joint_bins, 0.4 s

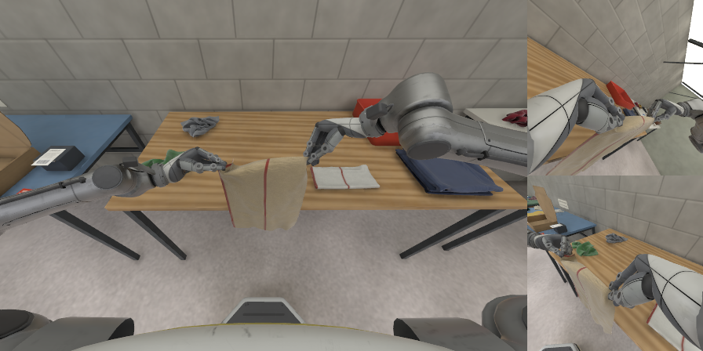R joints 53 76 -41 144 81 -57 69, 473 -125 297, -26 43 -87, 90 42 -6, 0, tips 19 52 133, 27 59 137, 5 44 132, -11 51 131. L joints 26 77 -38 137 126 -6 33, 474 119 269, -22 -97 -11, -97 22 -1, 0, tips 18 -48 134, 26 -55 136, 7 -52 136, -11 -51 131. Torso joints 725. Base. Head 0 49. Camera 133 0 621, 66 0 -75, 0 -100 0

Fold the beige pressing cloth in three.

87 96 149 128 96 98 118 1 128 128 128 128 128 128 128 128 128 128 128 128 116 113 122 118 101 121 125 0 128 128 128 128 128 128 128 128 128 128 128 128 128 128 128 128 128 128
